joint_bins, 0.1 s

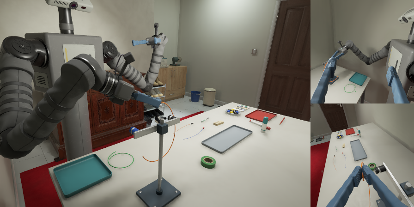R joints 35 25 -11 111 -138 95 -50, 595 -102 298, 45 78 -45, 87 -50 0, 0. L joints 25 38 44 125 -83 121 -59, 286 294 500, 11 -99 -7, -99 -10 -10, 124. Camera 879 -602 481, -47 83 -31, 86 50 2

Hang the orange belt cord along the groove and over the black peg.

128 128 128 128 129 127 127 1 128 128 128 128 128 128 128 255
